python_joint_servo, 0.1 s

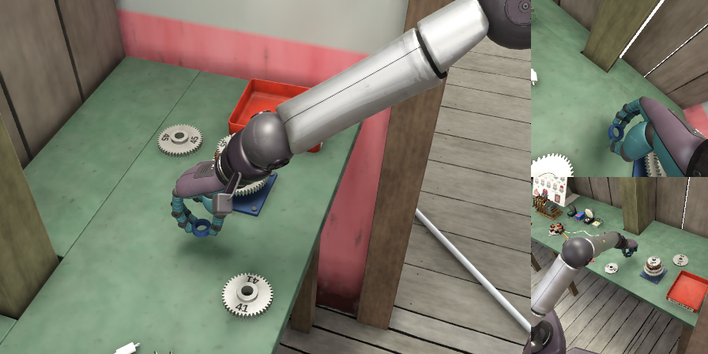R joints -1 51 35 84 -66 23 49, 637 266 75, 0 0 -100, 92 39 0, 23, tips 15 27 124, 24 65 125, 6 65 125, -10 43 56, -22 42 51. Torso joints 701. Camera 88 660 841, 51 -50 -70, -71 -70 -1
arm.servo_j([-0.013, 0.885, 0.608, 1.473, -1.158, 0.407, 0.852])
arm.gripper.move(0.023)
arm.move_thumb(0.015, 0.027, 0.124)
arm.move_index(0.024, 0.065, 0.125)
arm.move_middle(0.006, 0.065, 0.125)
arm.move_ring(-0.010, 0.043, 0.056)
arm.move_little(-0.022, 0.042, 0.051)
torso.move(0.701)

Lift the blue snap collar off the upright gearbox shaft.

arm.servo_j([-0.102, 0.945, 0.476, 1.478, -1.279, 0.299, 1.016])
arm.gripper.move(0.008)
arm.move_thumb(0.016, 0.041, 0.120)
arm.move_index(0.022, 0.057, 0.123)
arm.move_middle(0.006, 0.059, 0.123)
arm.move_little(-0.021, 0.042, 0.051)
